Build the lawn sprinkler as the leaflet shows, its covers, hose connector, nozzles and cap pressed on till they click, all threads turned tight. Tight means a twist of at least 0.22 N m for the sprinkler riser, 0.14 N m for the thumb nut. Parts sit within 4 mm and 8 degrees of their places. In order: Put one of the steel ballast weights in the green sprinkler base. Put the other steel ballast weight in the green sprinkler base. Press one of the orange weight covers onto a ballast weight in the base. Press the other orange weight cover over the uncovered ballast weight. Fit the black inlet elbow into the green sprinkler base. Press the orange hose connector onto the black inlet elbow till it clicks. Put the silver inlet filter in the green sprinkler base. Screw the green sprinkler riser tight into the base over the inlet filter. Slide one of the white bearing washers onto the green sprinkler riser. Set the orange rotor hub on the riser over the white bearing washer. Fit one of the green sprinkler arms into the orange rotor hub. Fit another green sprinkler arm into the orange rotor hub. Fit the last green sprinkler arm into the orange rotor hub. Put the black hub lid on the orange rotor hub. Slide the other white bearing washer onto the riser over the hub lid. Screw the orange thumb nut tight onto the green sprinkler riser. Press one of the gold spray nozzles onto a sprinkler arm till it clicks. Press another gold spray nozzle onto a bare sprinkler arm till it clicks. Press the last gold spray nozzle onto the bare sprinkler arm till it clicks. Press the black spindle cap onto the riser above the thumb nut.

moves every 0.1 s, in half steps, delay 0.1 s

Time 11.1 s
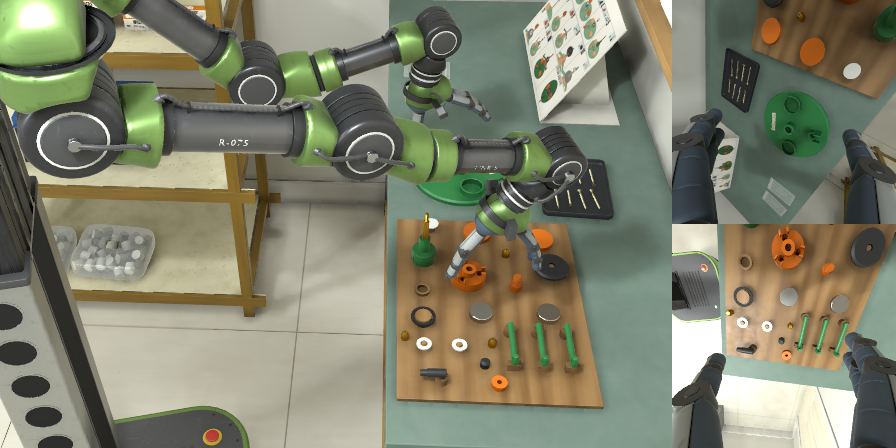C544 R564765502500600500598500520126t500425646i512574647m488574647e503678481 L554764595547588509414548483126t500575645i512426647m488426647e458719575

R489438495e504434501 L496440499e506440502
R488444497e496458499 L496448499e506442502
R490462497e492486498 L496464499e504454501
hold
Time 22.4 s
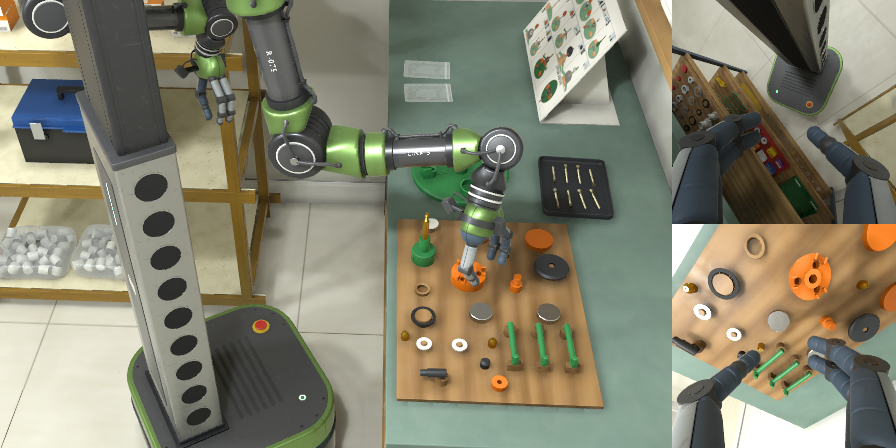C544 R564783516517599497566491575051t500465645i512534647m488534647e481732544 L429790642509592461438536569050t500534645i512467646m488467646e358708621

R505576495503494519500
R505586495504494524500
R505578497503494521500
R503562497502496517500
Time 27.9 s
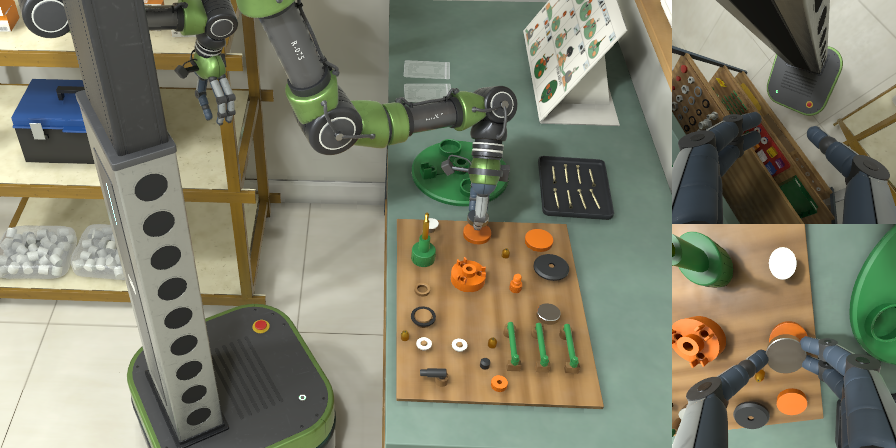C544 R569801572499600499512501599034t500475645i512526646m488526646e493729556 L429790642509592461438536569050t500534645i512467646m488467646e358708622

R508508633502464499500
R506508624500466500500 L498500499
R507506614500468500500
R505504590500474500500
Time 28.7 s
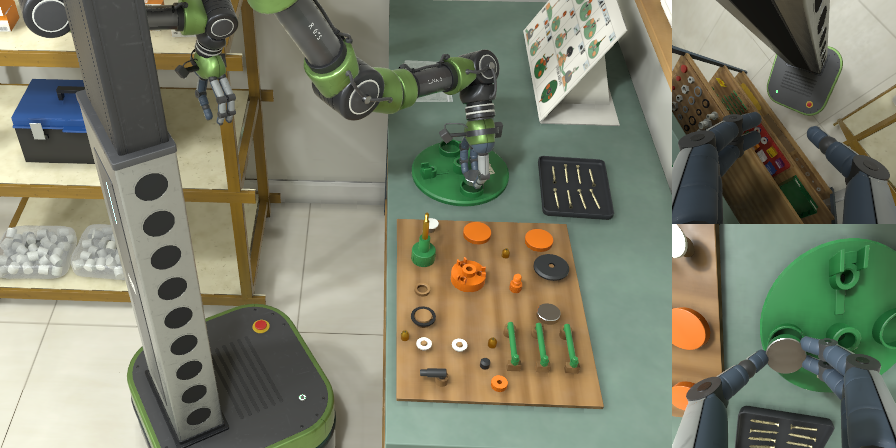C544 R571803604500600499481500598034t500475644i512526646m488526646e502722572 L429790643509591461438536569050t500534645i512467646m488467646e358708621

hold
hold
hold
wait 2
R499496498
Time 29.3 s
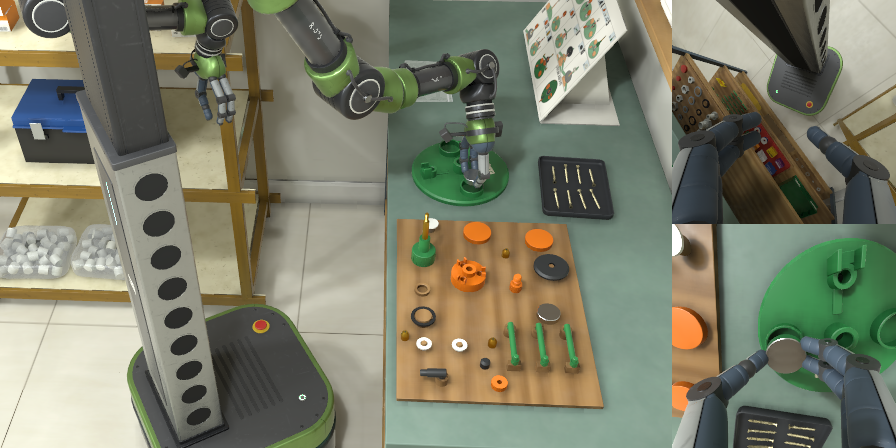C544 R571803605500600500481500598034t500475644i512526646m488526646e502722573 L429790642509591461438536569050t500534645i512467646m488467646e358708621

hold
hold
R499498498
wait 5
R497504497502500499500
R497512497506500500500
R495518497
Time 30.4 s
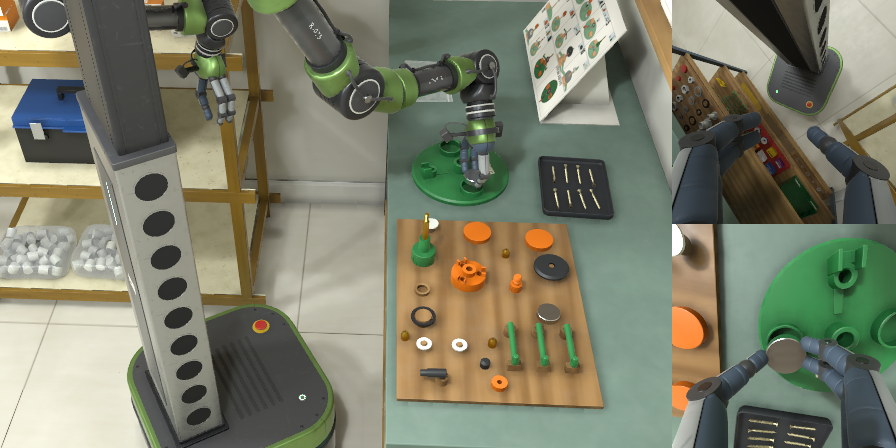C544 R571803605500600500481500598034t500475644i512526646m488526646e502722573 L429790642509591461438536569050t500534645i512467646m488467646e358708621

R496520499
R496516499t500519494m500482495
R498512499
R498506499
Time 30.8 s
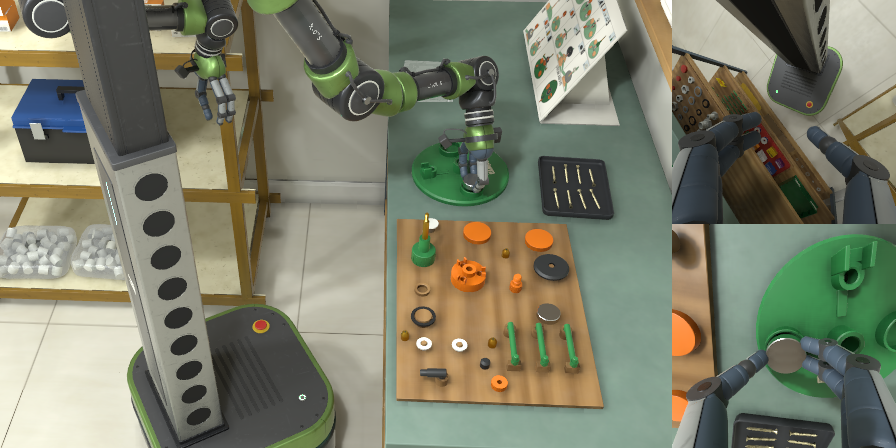C544 R571807604500600503481497598034t500475645i512526646m488526646e502722572 L429790642509591461438536569050t500534645i512467646m488467646e358708621

hold
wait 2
Rt500510497i500491498m500491498
Rt500499500i500499500m500499500
Rt500499500i500501500m500501500
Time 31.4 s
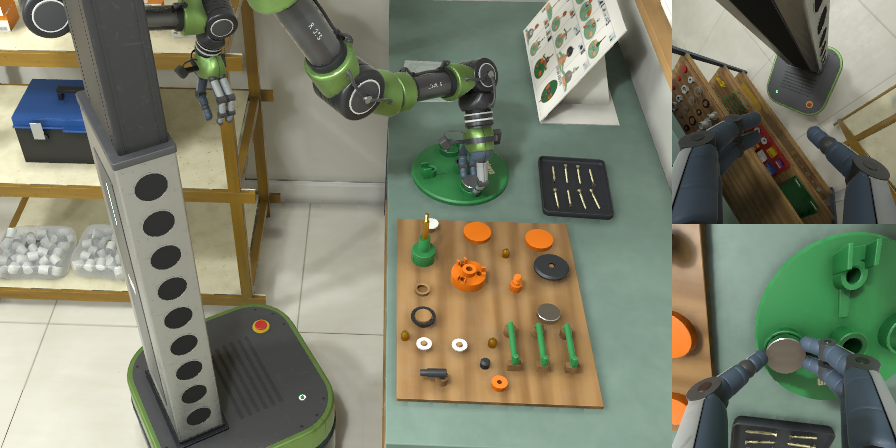C544 R571808605500600503481497598034t500475645i512526646m488526646e502722572 L429790642509591461438536569050t500534645i512467646m488467646e358708621

Rt500498500i500503500m500503500
Rt500497500i500504500m500504500
hold
Rm500502500
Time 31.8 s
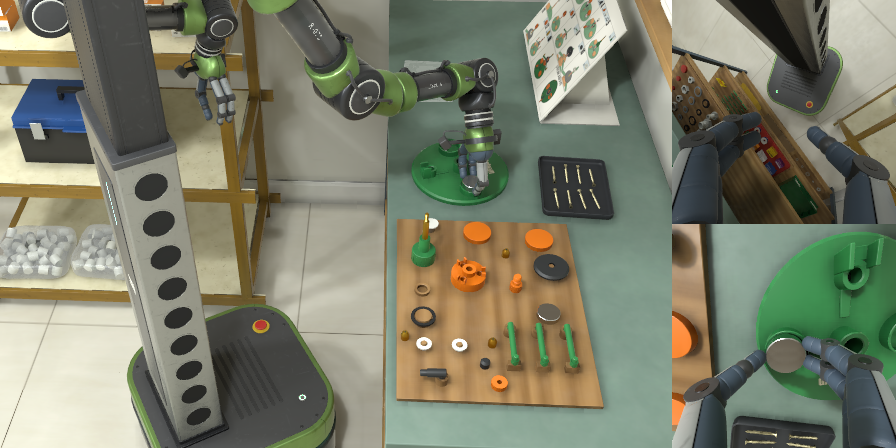C544 R571808604500600503481497598040t500471645i512529647m488529647e502722572 L429790642509591461438536569050t500534645i512467646m488467646e358708621

Ri500501500
Rt500499500
hold
Rt500499500
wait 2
R499488498t500496500i500504500m500503500
R499474498
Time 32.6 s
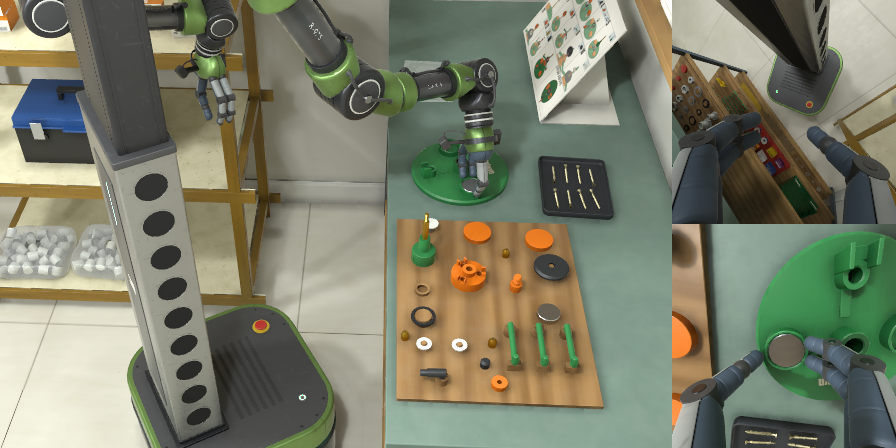C544 R571808604500600503481497598045t500469645i512530647m488531647e502722572 L429790642509591461438536569050t500534645i512467646m488467646e358708621

R501456488i500503500m500503500
R505444472
R517450438500504500500
R526466403500506500500
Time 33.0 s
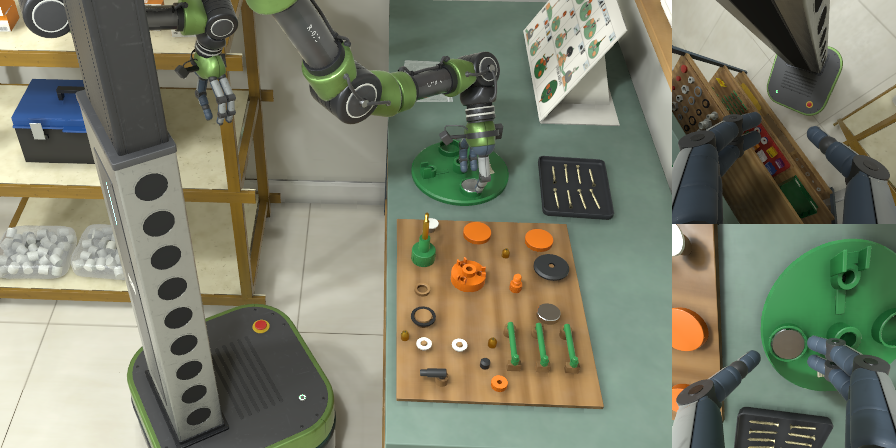C544 R571802603500600503481497598051t500465645i512534646m488533647e500723570 L429790642509591461438536569050t500534645i512467646m488467646e358708621

R533482376498508499500
R538490365498508499500
R539492363498508499500
R539494363498508499500
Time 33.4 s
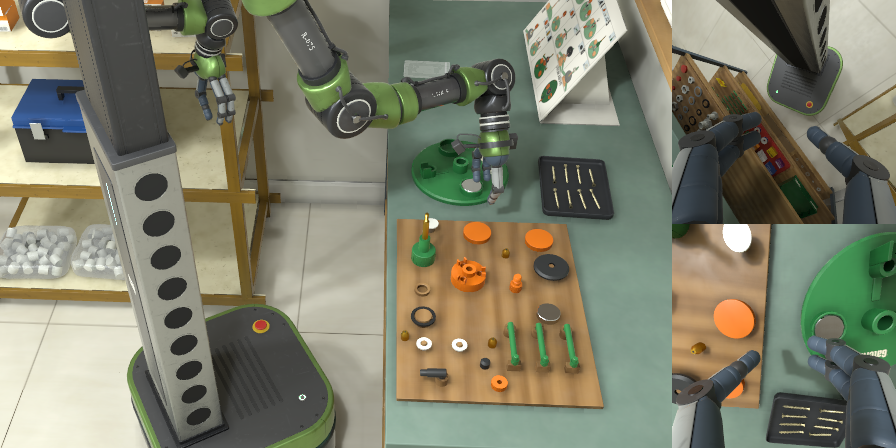C544 R576798586500600502484497599051t500465645i512534646m488534647e498726563 L429790642509591461438536569050t500534645i512467646m488467646e358708621

R536494365498506499500
R536494365498506499500
R536492365498506499500
R538492365498508499500
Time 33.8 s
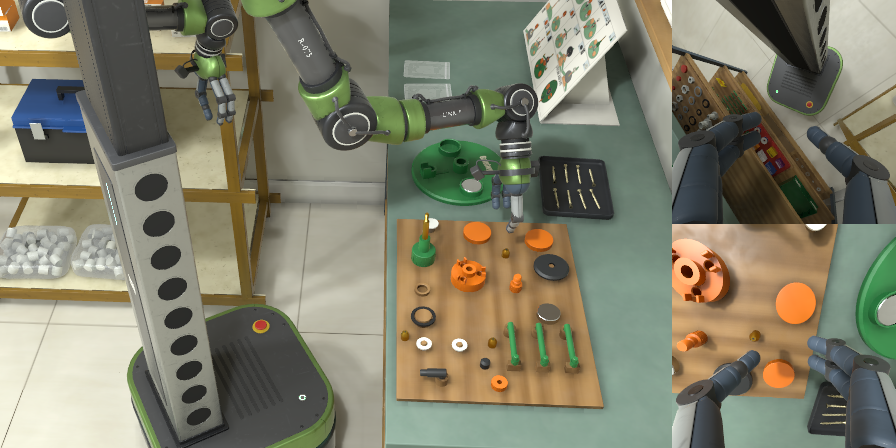C544 R583797564499600502488498599052t500465645i512534646m488534647e499727556 L429790642509591461438536569050t500534645i512467646m488467646e358708621

R538492365496508499500
R536492365496508499500
R536492365497508497500
R536494367499508498500
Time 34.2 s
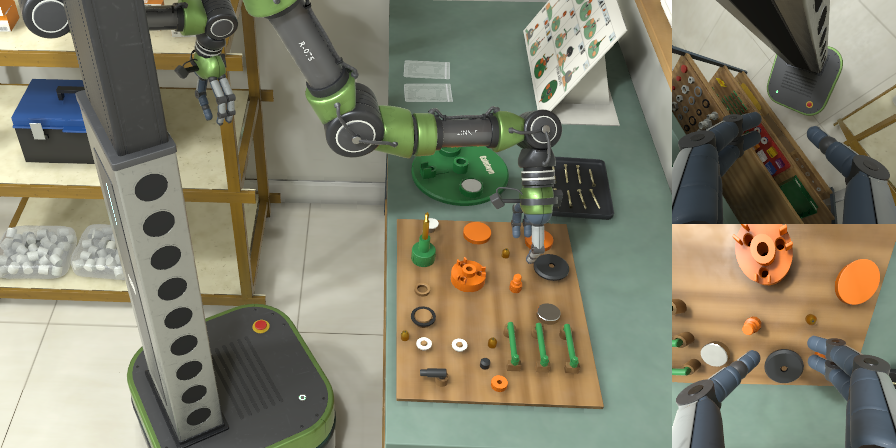C544 R590796541499600501493499600052t500465645i512534646m488534647e504725550 L429790642509591461438536569050t500534645i512467646m488467646e358708621

R533502378498506499500
R529512394498506499500
R520526425
R513534452
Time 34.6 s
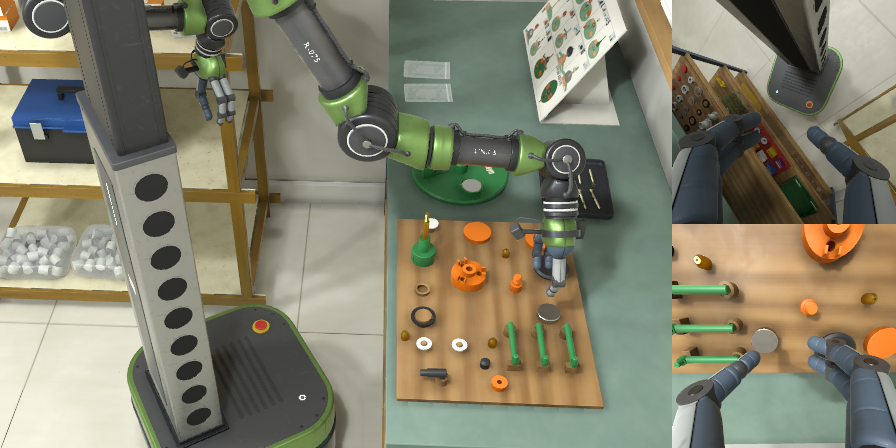C544 R596796521500600501496499600052t500465645i512534646m488534647e511722544 L429790642509592461438536569050t500534645i512467646m488467646e358708621

R504526478
R500514492
hold
hold
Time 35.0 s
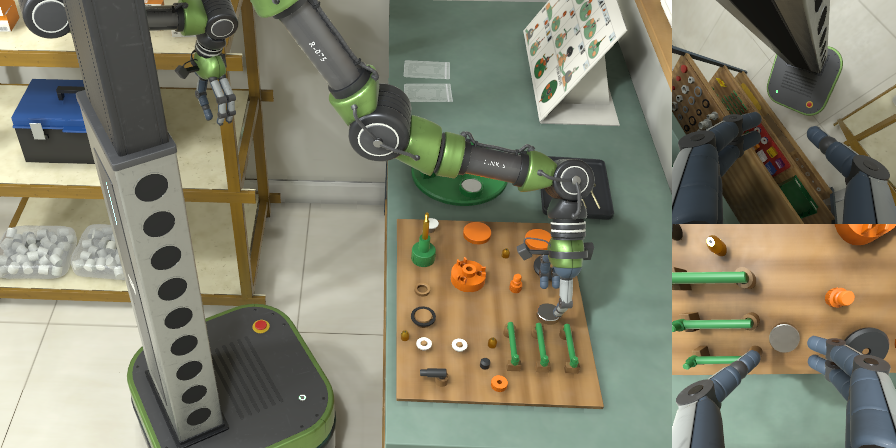C544 R597801514500600500497500600052t500465645i512534646m488534647e515720541 L429790642509592461438536569050t500534645i512467646m488467646e358708621

hold
hold
hold
R498498501
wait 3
R498498501
hold
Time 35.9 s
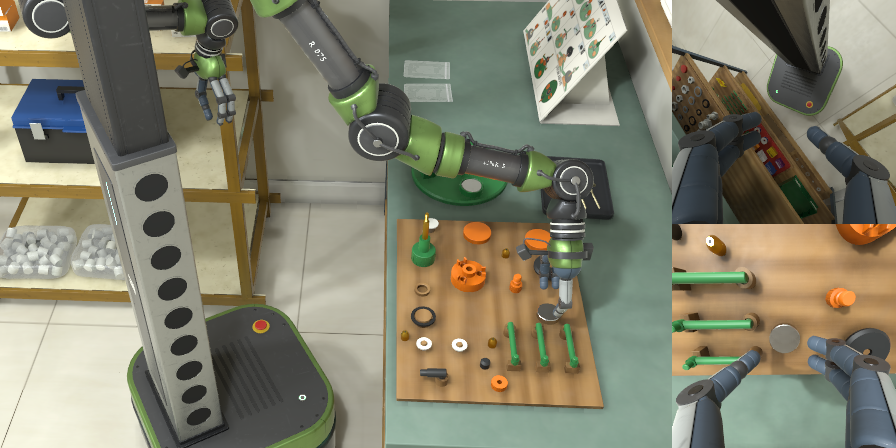C544 R597801515500600500498500600052t500465645i512534646m488534647e515720541 L429790642509592461438536569050t500534645i512467646m488467646e358708621

hold
R496510501
R494522500
R494534500
R496538499
R498536499
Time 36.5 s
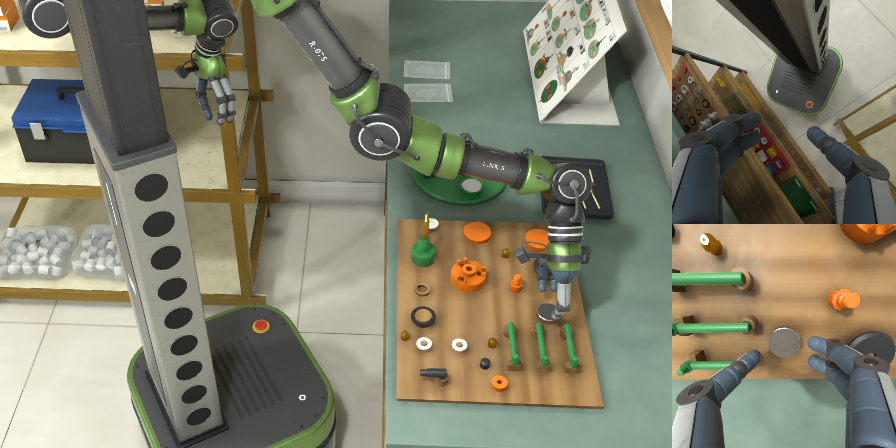C544 R597804515500600500497500600052t500465645i512534646m488534647e516719541 L429790642509592461438536569050t500534645i512467646m488467646e358708621

R498532499
R498524499
R498518501
hold
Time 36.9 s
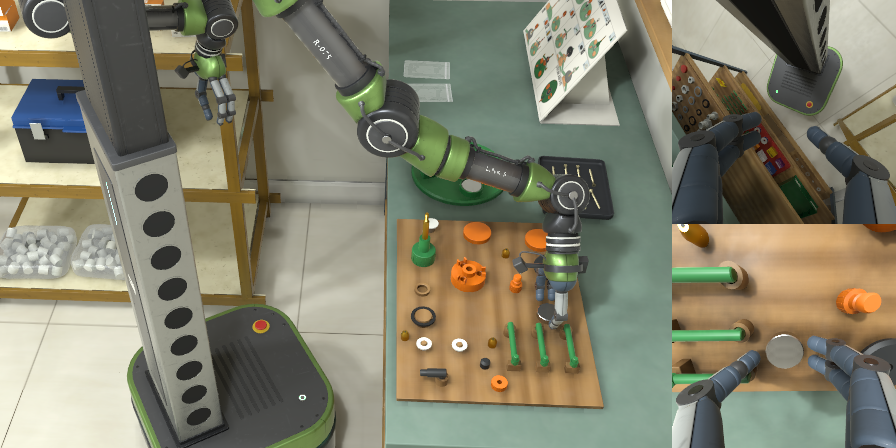C544 R597810514500600500498500600052t500465645i512534646m488534647e519717541 L429790642509592461438536569050t500534645i512467646m488467646e358708621

R498504501
hold
Rt500504500i500496500m500496500
Ri500495500m500495500
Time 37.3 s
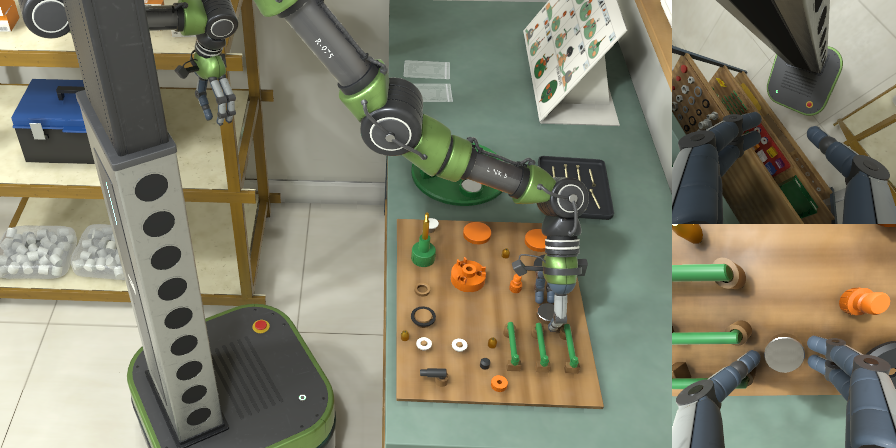C544 R597811515500600500497500600052t500465645i512534646m488534647e520716541 L429790642509592461438536569050t500534645i512467646m488467646e358708621

R498498499t500504500i500495500m500495500
Rt500504500i500495500m500495500
Rt500504500i500495500m500495500
Rt500504500i500495500m500495500
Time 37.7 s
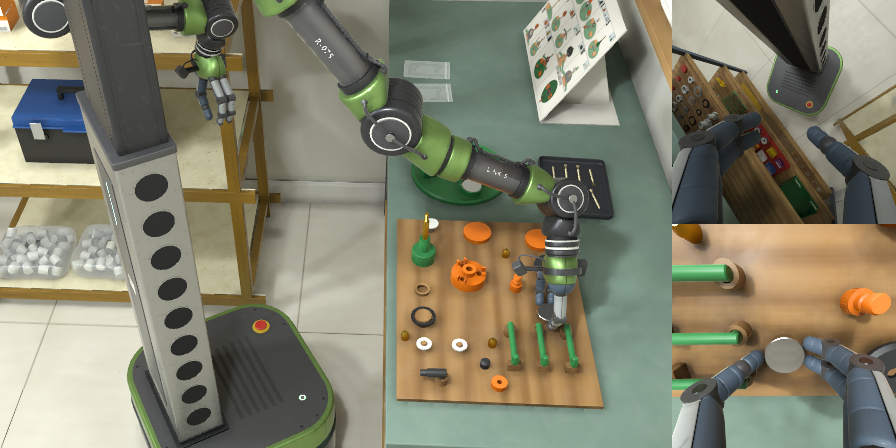C544 R597811515500600500498500600042t500470645i512528647m488529647e520716541 L429790642509592461438536569050t500534645i512467646m488467646e358708621

Rt500504500i500495500m500495500
Ri500497499m500497499
Rt500511497i500492498m500492498
Rt500519493i500486495m500486495
Rt500521492i500484495m500484495
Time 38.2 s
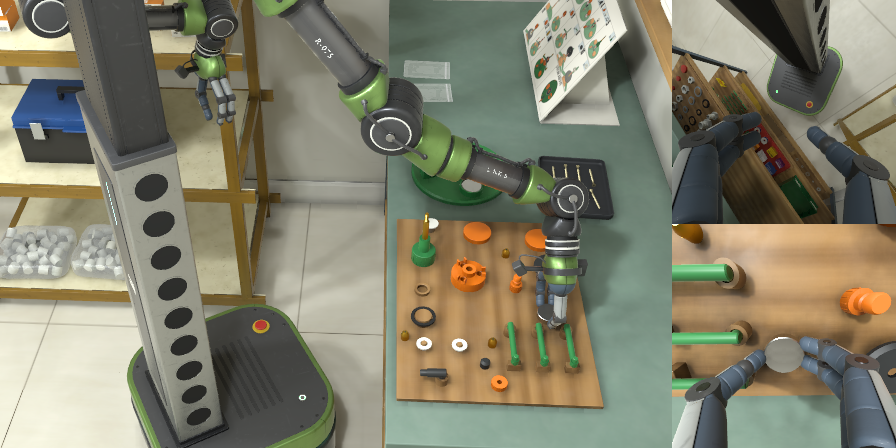C544 R597811514500600500498500600035t500473645i512525647m488525647e520716541 L429790642509592461438536569050t500534645i512467646m488467646e358708621

Rt500521493i500483495m500483495
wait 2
R498486501
R498472501
R497448505
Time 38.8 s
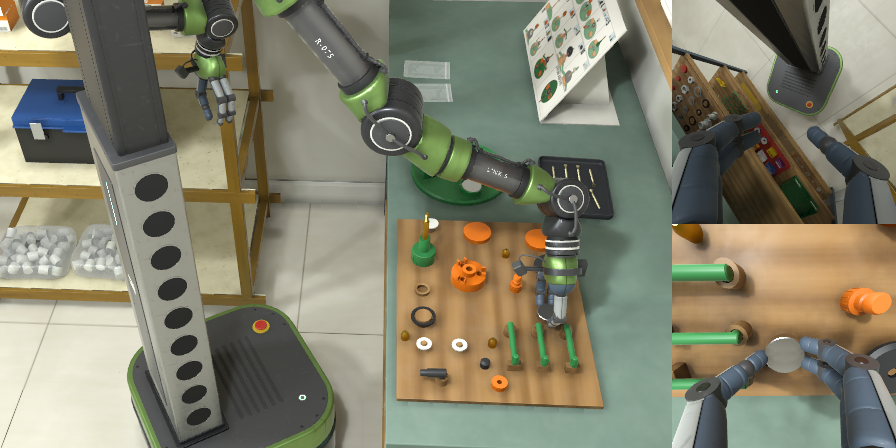C544 R597811514500600500498500600034t500474644i512525646m488525646e520716541 L429790642509592461438536569050t500534645i512467646m488467646e358708621

R494430513500498500500
R484422543500490500500
R476428581500484500500
R465450613500476500500
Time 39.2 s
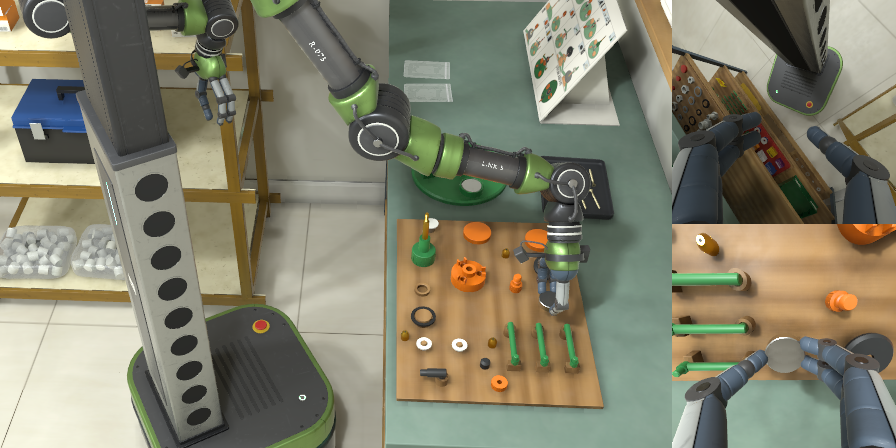C544 R596802516500600500496500600034t500474644i512525646m488525646e513720542 L429790642509592461438536569050t500534645i512467646m488467646e358708621

R463472631500474500500
R459490638500472500500
R460498640500472500500
R460500640500472500500
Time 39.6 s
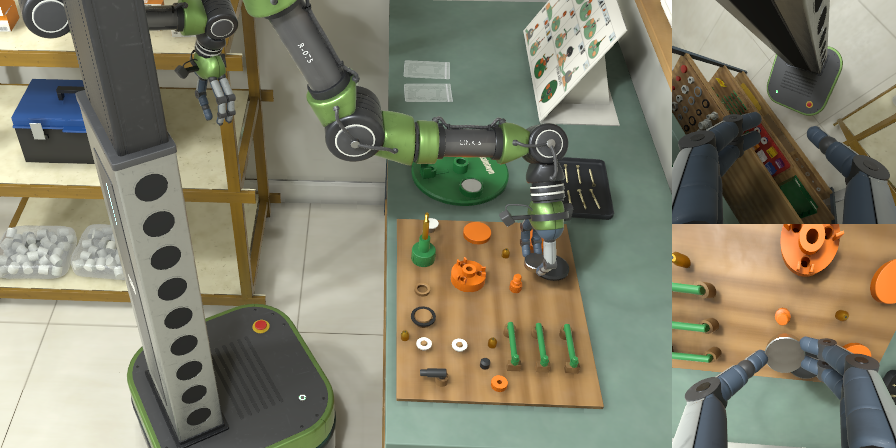C544 R591796536500600500482500598034t500474644i512525646m488525646e503726549 L429790642509592461438536569050t500534645i512467646m488467646e358708621

R460500640502470501500
R458498640502470501500
R460498640502470501500
R458498640502472501500
